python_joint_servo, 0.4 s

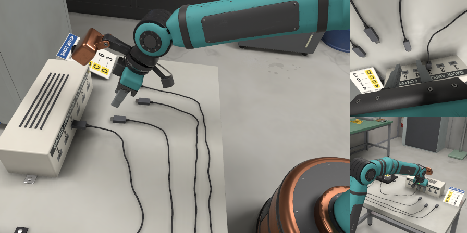R joints 24 15 97 6 43 -13, 820 -318 94, 42 -10 -90, 25 97 1, 39. Camera 823 246 628, -19 -65 -73, -98 19 9
arm.servo_j([0.418, 0.266, 1.686, 0.113, 0.752, -0.230])
arm.gripper.move(0.039)

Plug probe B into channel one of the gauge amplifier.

arm.servo_j([0.544, 0.202, 1.809, 0.201, 0.719, -0.430])
